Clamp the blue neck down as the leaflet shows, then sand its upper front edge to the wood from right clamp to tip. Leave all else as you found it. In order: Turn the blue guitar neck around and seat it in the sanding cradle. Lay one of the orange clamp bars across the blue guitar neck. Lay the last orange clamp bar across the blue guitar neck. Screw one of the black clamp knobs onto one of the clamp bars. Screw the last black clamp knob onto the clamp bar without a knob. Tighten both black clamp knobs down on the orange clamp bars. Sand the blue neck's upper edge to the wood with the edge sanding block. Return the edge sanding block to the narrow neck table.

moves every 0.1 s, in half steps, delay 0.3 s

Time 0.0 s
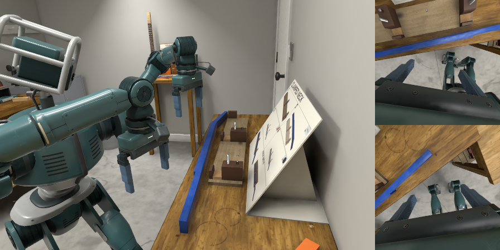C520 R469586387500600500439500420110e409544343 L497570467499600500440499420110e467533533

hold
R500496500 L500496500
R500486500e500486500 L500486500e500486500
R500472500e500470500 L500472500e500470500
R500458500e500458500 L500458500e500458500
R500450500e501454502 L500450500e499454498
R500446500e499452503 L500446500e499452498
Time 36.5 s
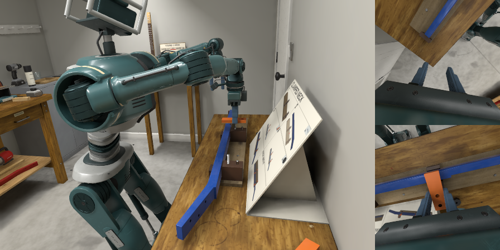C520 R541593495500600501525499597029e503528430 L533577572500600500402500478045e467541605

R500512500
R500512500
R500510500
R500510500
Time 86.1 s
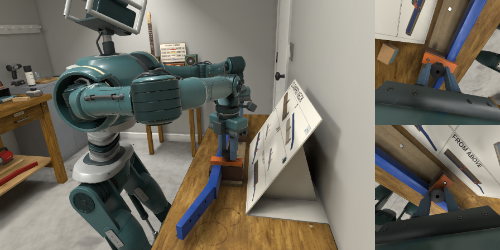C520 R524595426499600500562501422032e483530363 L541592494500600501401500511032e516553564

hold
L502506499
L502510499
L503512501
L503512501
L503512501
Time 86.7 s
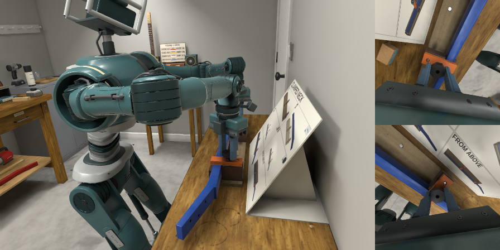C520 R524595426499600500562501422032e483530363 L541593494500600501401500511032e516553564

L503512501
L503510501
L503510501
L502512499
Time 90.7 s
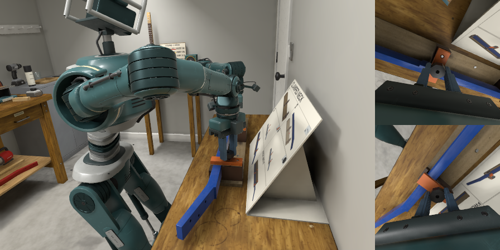C520 R524595426500600500583500555032e483519367 L541596494499600501480501402032e516550565

hold
R502504499500506500500
hold
hold
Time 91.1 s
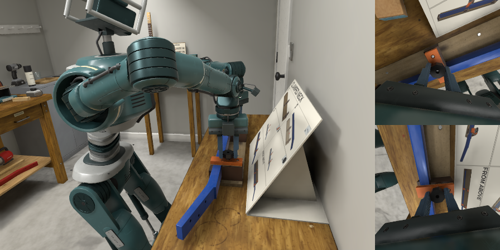C520 R524595426500600500599500486032e483516368 L541596494499600501420500440032e517548565

R503500501 L503502501500500500500
hold
hold
hold
R500500500 L500500500500500500500
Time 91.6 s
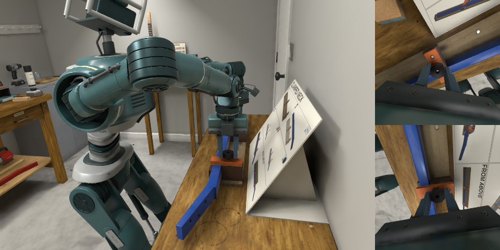C520 R524595426500600500599500483032e483516368 L541596494499600501419500442032e517548565

hold
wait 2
R501500502500500500510 L501500502500500500510
hold
hold
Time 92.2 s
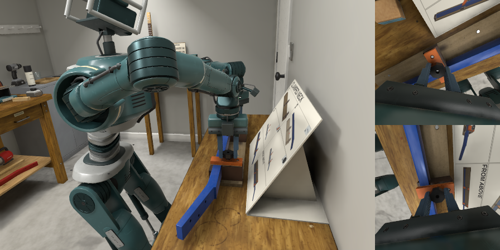C520 R524595426500600500599500483032e482516368 L541596494499600501418500442032e517548565

hold
hold
R501502497500470500500 L501502497497468499500
R501504497500424500500 L502504499497424499500
R502504499500394500500 L503504501498392501500
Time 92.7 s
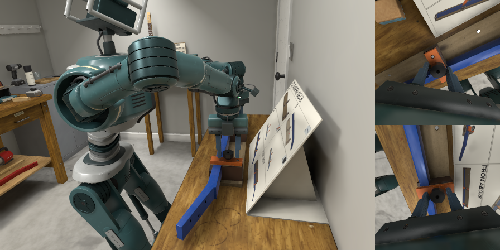C520 R524595426500600500599500483042e483516368 L541596494499600501418500442042e516548565

R503502501500384500500 L500502500499384503500
R500500500498382501500 L500500500501382502500
R500500500500382500500e501508497 L500498500501382502500
R500500500500382500500 L500498500500382500500
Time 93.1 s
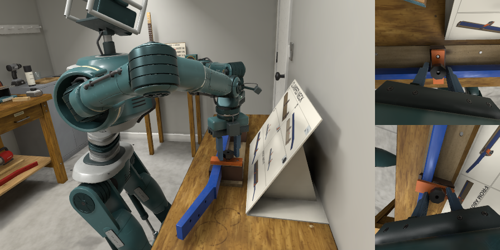C520 R524595426500600500593500537042e483518367 L541597494500600500462500408042e516549566

R500500500500382500500 L500500500500382500500
R500500500500382500500 L500500500500382500500
R500500500500382500500 L502500499501382502500
R500500500500382500500e498508496 L500500500501382502500
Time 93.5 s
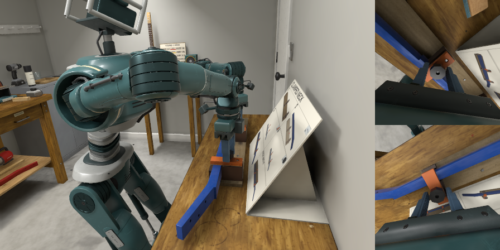C520 R524595426501600499534500594042e483521366 L541597494500600500544500410042e516550566

R500500500500382500500 L500500500500382500500
R500500500500382500500 L500500500500382500500
R500500500500382500500 L500498500498382501500e500496500
R500500500500382500500 L500498500498382501500
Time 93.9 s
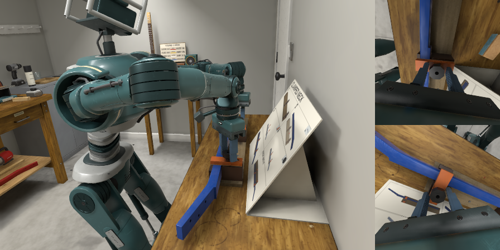C520 R524595426501600500443501582042e483524365 L541597494500600500599500484042e516551565

R500500500499382503500 L500498500501384502500
R500500500499384503500e502506499 L500500500501384502500
R501500502500382500500 L500500500501382502500
R500500500500382500500 L500500500500382500500
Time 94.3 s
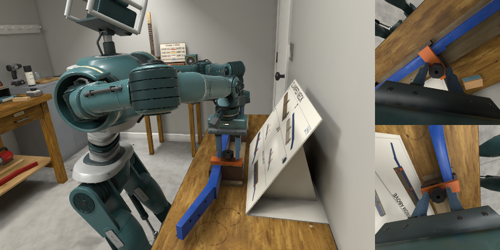C520 R524595426501600501402501522042e482526364 L542596494501600500584500554042e516551566

R498500501500382500500 L500500500500382500500
R500500500500384500500e499504498 L500500500501382502500
R500500500501384502500 L500500500501382502500
R500500500501382502500 L500500500501382502500
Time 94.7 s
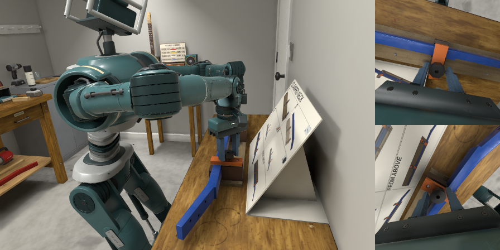C520 R524595426500600500419500441042e483528364 L541596494501600500515500599042e516552565

R500500500500382500500 L500498500500382500500
R500500500500382500500e499500498 L500500500500382500500
R500500500500382500460 L498500501501384502460
R500500500500412500460 L500500500501412502460
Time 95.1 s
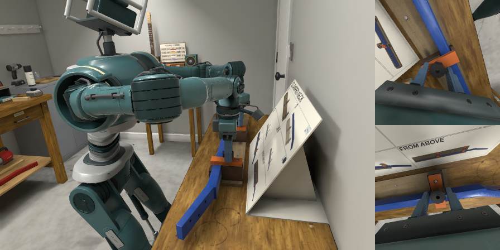C520 R524595426499600501490501401042e483530363 L541596494500600500436500577042e516554565

R500500500500456500463 L500498500500456500464
hold
hold
R499500498500530500500 L502500499500530500500
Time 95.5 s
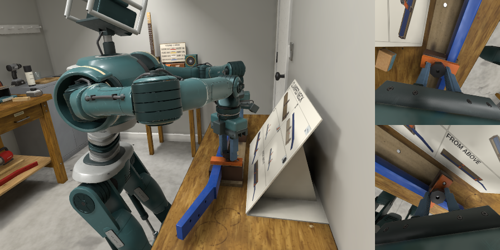C520 R524595426499600500557501418034e483531363 L541596494500600501402500517034e516555564

R499500498500576500500 L502500499500576500500
R499500498500608500500 L502500499499608498500
R500500500500620500500e498486501 L502500499499618498500
R500500500500620500500 L500500500499618498500
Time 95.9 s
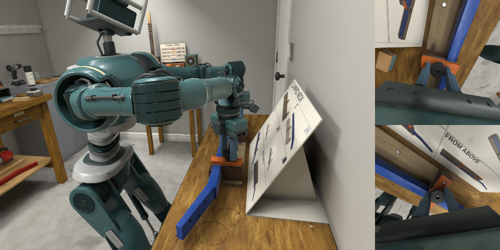C520 R524595426499600501546501411034e483531363 L541596494500600501404499529034e516555564

R500500500500618500500 L500500500499618498500
R500500500500618500500 L500500500499618498500
R500500500500618500500e498490501 L498500501499618498500
R501500502500620500500 L499500503499618498500e500486504
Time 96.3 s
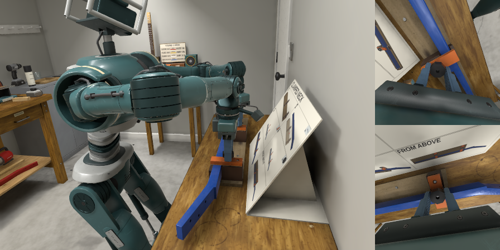C520 R524595426500600501464501407033e483529363 L542596494500600501458499591034e516554564

R501500502500618500500 L499500503500618500500
R501500502500618500500 L497500503500618500500
R502500504500620500500e502488505 L498500505500618500500
R503500503500620500500 L498500505500618500500
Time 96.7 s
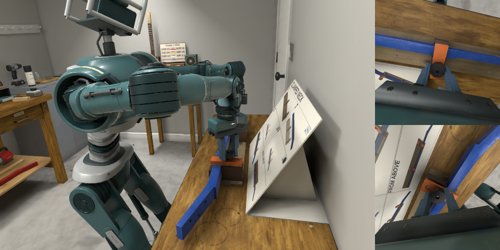C520 R524595425500600501406501465033e482527364 L542596494501600500540499592034e516552565

R503500503499618498500 L501500506502618499500
R503500503499618498500e503490507 L501500506502618499500
R505500502499620498500 L501500506501618497500
R505500502499620498500e501484508 L503500507501616497500
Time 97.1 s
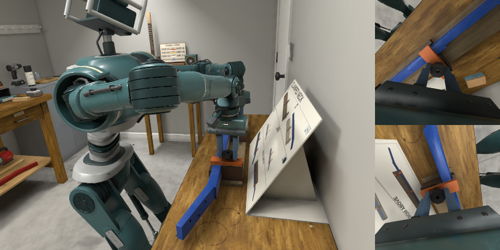C520 R523595425500600500412500548033e483526364 L541596493500600499595500531033e516551565

R504500500499618498500 L503500507501616497500
R504500500499618498500 L502500505500618500500
R504500498500620500500 L502500504499618498500
R504500498500620500500e501484508 L503500503499618498500
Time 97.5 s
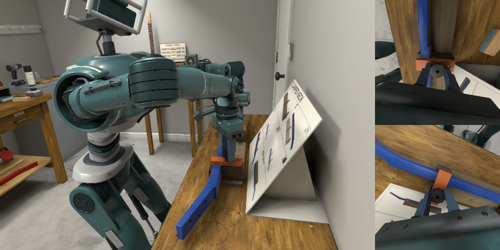C520 R524595426501600500478500598033e483523365 L541596494500600499586500449033e516550565

R504500498497618499500 L503500503499618498500
R504500498497620499500 L503500503499618498500
R504500498498620501500 L503500503499618498500
R504500498498618501500e500482509 L503500503498618496500e498490505
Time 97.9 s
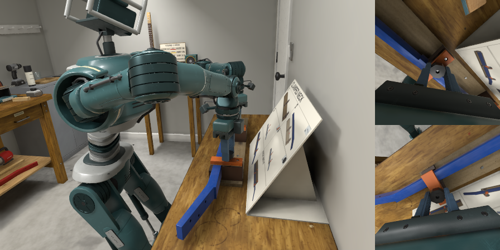C520 R524595426500600500559500581033e483521366 L541596494499600500519500402032e516550565

R504500498498618501500 L503500503498618496500
R502500499498590501500 L503500503499588498500
R502500499498544501500 L503500503499542498500
hold
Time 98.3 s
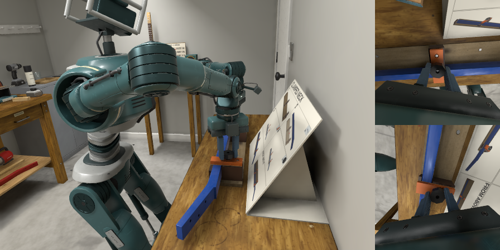C520 R524595426500600500600500509033e483518367 L541596494499600500439500421032e516549565

hold
L500500500500500500500
R502500499500500500500
hold
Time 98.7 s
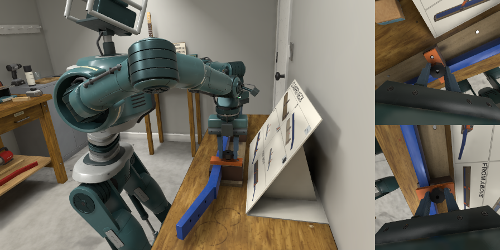C520 R524595426499600500598501479033e483516368 L541596494499600500418499442032e516548566

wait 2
R502500499500500500510 L500500500500500500510
hold
R502500499
hold
R500500500500478500500 L501500502500478500500
R500500500500434500500 L503500501500434500500
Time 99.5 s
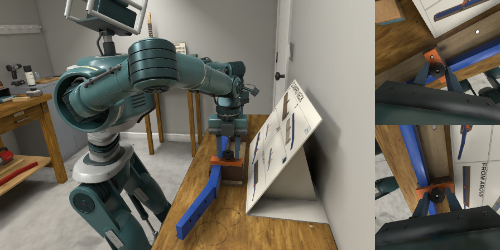C520 R524595426499600500598501479043e483516368 L541596494499600500418499442042e516548566

R500500500500398500500 L503500501500398500500
R500500500500384500500 L502500499500384500500
R500502500500382500500 L500500500501382502500
R500500500500382500500e501508497 L500500500501382502500
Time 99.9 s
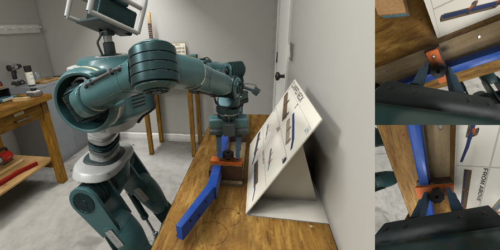C520 R524595426500600500600500509043e483518367 L541596494500600500439500421042e516549566

R500500500500384500500 L500500500500382500500
R500500500500384500500 L500500500500382500500
R500500500500382500500 L500500500498382501500
R500500500500382500500 L500500500498384501500
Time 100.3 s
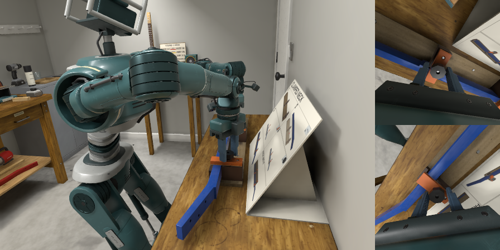C520 R524595426500600499567500574043e483521366 L541596494500600500509500400042e516550566

R500500500500382500500e498506496 L500500500501384502500
R500500500500382500500 L500500500501382502500
R501500502500382500500 L500500500501382502500
R500500500500382500500 L500500500500382500500
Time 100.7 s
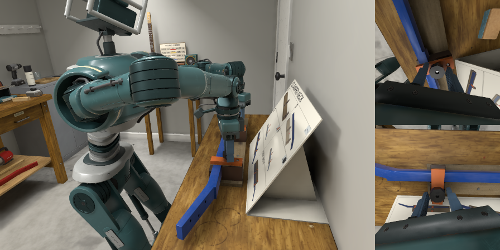C520 R524595426501600500479501598043e483524365 L541596494500600499586499449042e516551566

R500500500500384500500 L500500500500382500500e500498500
R500500500501382502500 L500500500500382500500
R500500500500382500500 L500500500501382502500
R500500500500382500500e499506498 L500500500499382503500
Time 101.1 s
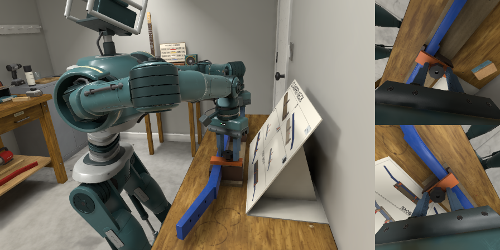C520 R524595426501600500419501558043e483526364 L542596494500600500598500521042e516552565

R500502500500382500500 L500500500500382500500
R501500502500382500500 L501500502500384500500
R500500500500382500500 L500500500501382502500
R500500500500384500500e503506503 L500500500501382502500
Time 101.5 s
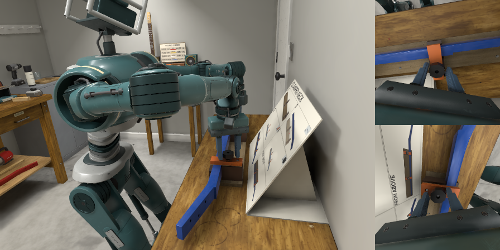C520 R524595426501600501405501468043e483528364 L542596494500600500540500592042e516553565

R500500500498382501500 L500500500500382500500
R500500500498382501500 L500500500500384500500
R500500500501382502500e499502498 L500500500501382502500
R499500498501384502500 L500500500501382502500
